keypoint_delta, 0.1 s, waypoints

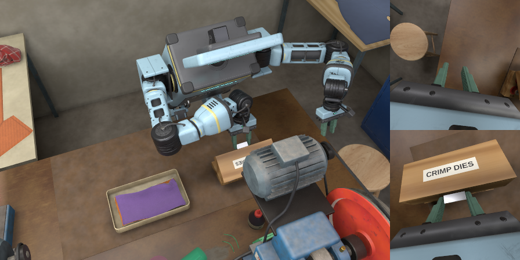R 176 1127 825, 9 97 -24, -94 0 -35, 50. L 541 1126 884, 10 96 -25, -93 0 -37, 32. Base. Camera 1239, -1 78 62, 100 1 0

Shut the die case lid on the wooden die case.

R495513510497500495506500498 L499500500502501500502500500 B500500500
